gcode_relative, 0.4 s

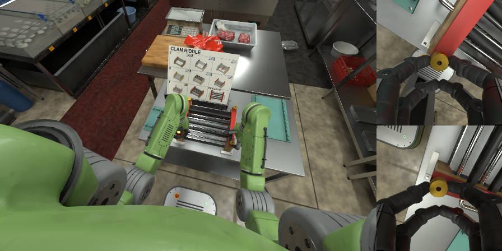R 433 -161 122, 0 0 -100, 93 38 0, 18, tips 18 -17 146, 18 17 146, -18 5 142, -18 -6 142. L 412 133 123, 0 0 -100, 53 -85 0, 20, tips 19 18 146, 18 -18 147, -18 -6 143, -18 6 143. Base. Head 13 60. Camera 98 15 790, 49 11 -87, 23 -97 0

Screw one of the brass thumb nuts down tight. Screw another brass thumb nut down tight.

T1 G91 G1 X-14.0 Y0.4 Z0.8 A-0.2 B0.2 C-46.4 S2.8
T2 G91 G1 X-1.0 Y14.2 Z-0.2 A-0.1 B0.1 C-46.3 S4.7
